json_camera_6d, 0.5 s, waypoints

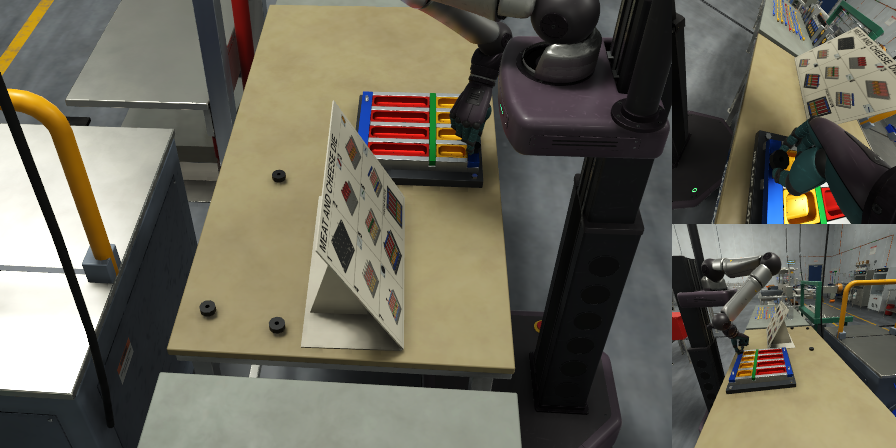R 311 -179 1800, 3 72 69, -48 62 -62, 13, tips 13 27 124, 16 65 125, 7 45 62, -10 43 56, -22 42 51. Base. Camera 2058, -3 -72 -70
{"arm": {"position": [0.311, -0.179, 1.800], "rotation": [0.878, 0.308, -0.365, -0.477, 0.620, -0.624], "gripper": 0.013, "thumb": [0.013, 0.027, 0.124], "index": [0.016, 0.065, 0.125], "middle": [0.007, 0.045, 0.062], "ring": [-0.010, 0.043, 0.056], "little": [-0.022, 0.042, 0.051]}, "base": [0.000, 0.000, 0.000]}

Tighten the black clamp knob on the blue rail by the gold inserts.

{"arm": {"position": [0.313, -0.179, 1.800], "rotation": [0.171, 0.679, -0.714, -0.985, 0.145, -0.097], "gripper": 0.000, "thumb": [0.023, 0.062, 0.109], "index": [0.022, 0.032, 0.110], "middle": [0.007, 0.045, 0.063], "ring": [-0.010, 0.043, 0.056], "little": [-0.021, 0.041, 0.052]}, "base": [0.000, 0.000, 0.000]}
